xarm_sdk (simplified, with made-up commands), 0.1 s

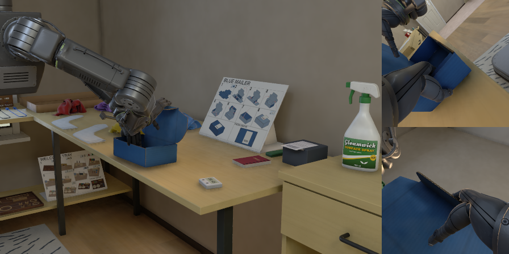R 584 -15 167, 76 39 -53, 47 25 85, 81, tips 13 -10 103, 18 90 104, 3 89 105, -10 90 102, -24 88 86. L 500 102 20, 0 0 -100, 1 100 0, 4, tips 13 -31 104, 17 -47 105, 4 -47 104, -10 -45 99, -23 -73 92. Base. Camera -274 -1416 478, 57 80 -21, 81 -58 0
right.set_servo_cartesian([583.6, -14.7, 166.9, 121.8, 0.4, 117.2])
right.set_gripper_position(850)
right.move_thumb(12.7, -10.4, 103.3)
right.move_index(17.5, 90.3, 103.8)
right.move_middle(3.4, 89.3, 105.0)
right.move_ring(-10.2, 90.2, 101.9)
right.move_little(-24.0, 87.9, 85.7)
left.set_servo_cartesian([500.1, 101.8, 20.3, -179.8, -0.2, 179.4])
left.set_gripper_position(41)
left.move_thumb(13.2, -30.6, 103.8)
left.move_index(17.5, -47.1, 104.6)
left.move_middle(3.6, -47.1, 104.1)
left.move_ring(-9.6, -45.1, 99.2)
left.move_little(-23.3, -73.3, 92.3)
base.move(0.0, 0.0, 0.0)

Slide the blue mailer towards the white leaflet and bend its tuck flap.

right.set_servo_cartesian([586.9, -15.7, 163.8, 121.9, 0.2, 117.4])
right.move_thumb(12.5, -10.4, 102.8)
right.move_index(17.6, 86.1, 105.2)
right.move_middle(3.6, 88.8, 104.9)
right.move_little(-23.4, 88.1, 85.2)
left.set_servo_cartesian([503.1, 100.3, 18.9, -179.9, -0.3, 179.4])
left.set_gripper_position(0)
left.move_thumb(14.2, -54.8, 92.6)
left.move_index(16.5, -29.9, 95.9)
left.move_middle(3.7, -44.1, 102.9)
left.move_ring(-9.2, -39.7, 96.6)
left.move_little(-23.1, -73.5, 92.5)
base.move(29.9, -21.7, 2.7)
